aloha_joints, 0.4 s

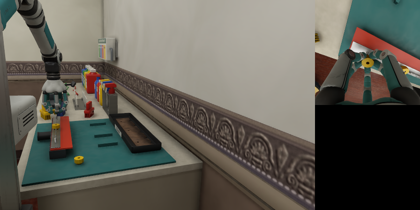R joints 3 52 77 0 51 -167, 703 -29 99, 0 0 -100, -96 28 0, 23, tips 0 -18 146, 19 -5 146, 12 16 146, -12 17 146, -19 -7 145. Torso joints 739. Camera -502 -309 411, 96 -17 -23, -17 -99 3
[0.048, 0.899, 1.347, 0.001, 0.893, -2.909, 0.15, 0.000, -0.018, 0.146, 0.019, -0.005, 0.146, 0.012, 0.016, 0.146, -0.012, 0.017, 0.146, -0.019, -0.007, 0.145, 0.739]

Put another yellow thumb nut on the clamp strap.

[0.047, 0.907, 1.335, 0.006, 0.899, -2.927, 0.06, 0.000, 0.007, 0.130, -0.015, 0.003, 0.121, -0.010, -0.010, 0.121, 0.009, -0.013, 0.121, 0.012, 0.004, 0.122, 0.739]
